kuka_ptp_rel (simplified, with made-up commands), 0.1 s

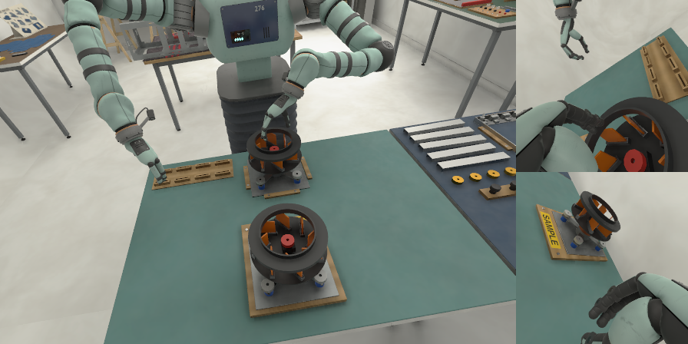R joints 111 66 -147 93 12 10 98, 532 -332 172, 0 0 -100, 86 50 0, 14, tips 12 26 104, 20 53 105, 6 53 105. L joints 51 40 -54 116 75 -75 38, 408 14 172, 1 -4 -100, -50 86 -4, 81, tips 13 9 103, 20 -88 105, 6 -87 105. Torso joints 315. Base. Camera 1099 -88 644, -74 3 -67, 13 99 -10

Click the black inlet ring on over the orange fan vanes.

R: PTP_REL {A1 0.03, A2 0.03, A3 -0.01, A4 0.06, A5 0.00, A6 -0.04, A7 0.00}
R: GRIP(14.7)
L: PTP_REL {A1 0.91, A2 -0.76, A3 -0.47, A4 -0.93, A5 0.52, A6 -0.73, A7 0.46}
